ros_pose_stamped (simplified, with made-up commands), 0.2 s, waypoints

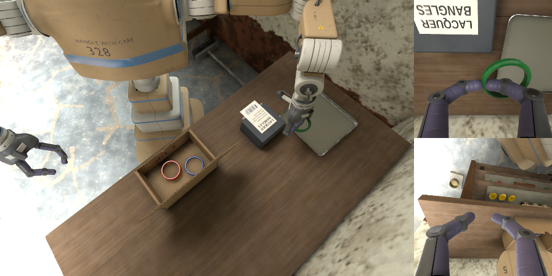R 437 -215 971, 20 26 -94, -67 74 6, 26, tips 0 -21 146, 0 21 147. L 374 554 916, 18 14 -97, -61 79 1, 2, tips 0 11 129, 0 -8 129. Base. Camera 633 251 1585, -36 0 -93, 9 100 -3
right_pose: {position: {x: 0.4370, y: -0.2150, z: 0.9708}, orientation: {x: -0.347, y: 0.923, z: 0.086, w: 0.143}}
right_gripper: {position: 0.0262}
right_thumb: {thumb_x: 0.0000, thumb_y: -0.0214, thumb_z: 0.1460}
right_index: {index_x: 0.0000, index_y: 0.0213, index_z: 0.1471}
left_pose: {position: {x: 0.3740, y: 0.5538, z: 0.9156}, orientation: {x: -0.321, y: 0.940, z: 0.039, w: 0.107}}
left_gripper: {position: 0.0015}
left_thumb: {thumb_x: 0.0000, thumb_y: 0.0106, thumb_z: 0.1291}
left_index: {index_x: 0.0000, index_y: -0.0076, index_z: 0.1295}
base: {forward: 0.0000, left: 0.0000, turn_left: 0.000}

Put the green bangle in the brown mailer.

right_pose: {position: {x: 0.4372, y: -0.2146, z: 0.9711}, orientation: {x: -0.343, y: 0.924, z: 0.087, w: 0.142}}
right_gripper: {position: 0.0266}
right_thumb: {thumb_x: 0.0000, thumb_y: -0.0205, thumb_z: 0.1452}
right_index: {index_x: 0.0000, index_y: 0.0212, index_z: 0.1472}
left_pose: {position: {x: 0.3636, y: 0.4261, z: 0.9327}, orientation: {x: -0.347, y: 0.932, z: 0.040, w: 0.100}}
left_gripper: {position: 0.0000}
left_thumb: {thumb_x: 0.0000, thumb_y: 0.0056, thumb_z: 0.1274}
left_index: {index_x: 0.0000, index_y: -0.0006, index_z: 0.1267}
base: {forward: 0.0003, left: -0.0002, turn_left: 0.001}
